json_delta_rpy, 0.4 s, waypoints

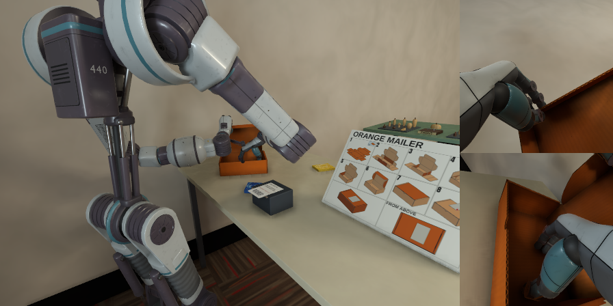R 674 -33 22, 1 0 -100, 1 100 0, 75, tips 22 9 153, 30 105 154, 6 104 154. L 685 102 235, 83 45 -32, -28 -16 -95, 0, tips 24 -45 153, 36 -63 154, 7 -64 153. Base. Camera -433 -581 481, 82 50 -29, 50 -86 -9

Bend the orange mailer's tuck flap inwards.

{"right": {"position": {"x": -0.8, "y": -2.5, "z": -21.9}, "rotation": {"roll": 0.1, "pitch": 0.1, "yaw": 0.2}, "grip": 0.61, "thumb": {"thumb_x": -0.5, "thumb_y": 2.5, "thumb_z": 0.7}, "index": {"index_x": 0.3, "index_y": -0.2, "index_z": -0.1}, "middle": {"middle_x": 0.0, "middle_y": 0.4, "middle_z": 0.2}}, "left": {"position": {"x": -1.0, "y": -6.2, "z": 1.1}, "rotation": {"roll": -2.2, "pitch": 5.5, "yaw": -0.6}, "thumb": {"thumb_x": -0.9, "thumb_y": 0.0, "thumb_z": 0.0}, "index": {"index_x": 0.1, "index_y": 0.8, "index_z": 0.1}, "middle": {"middle_x": 0.0, "middle_y": 0.8, "middle_z": 0.1}}, "base": {"forward": 0.0, "left": -0.1, "turn_left": 0.0}}
